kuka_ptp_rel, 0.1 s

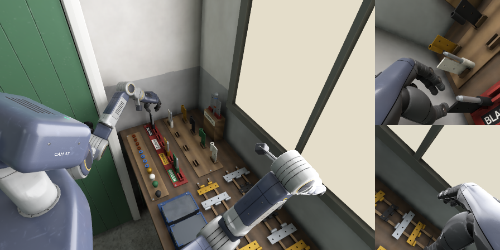R joints -10 68 15 87 -15 -115 -11, 581 -198 1170, 0 0 -100, 100 0 0, 96, tips 15 -12 123, 21 106 124, 4 106 125, -13 107 122, -28 104 102. L joints 66 55 -32 64 45 -72 -50, 525 609 989, 10 29 -95, -98 17 -5, 20, tips 15 -29 124, 23 -64 125, 6 -65 125, -10 -40 66, -21 -39 59. Torso joints 620. Base. Camera 134 -327 1749, 42 63 -66, 83 -55 0

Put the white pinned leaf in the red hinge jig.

R: PTP_REL {A1 0.01, A2 0.09, A3 -0.02, A4 0.02, A5 -0.02, A6 -0.10, A7 -0.01}
L: PTP_REL {A1 -2.23, A2 1.49, A3 -1.45, A4 -2.08, A5 -0.79, A6 2.00, A7 2.17}
L: GRIP(20.2)
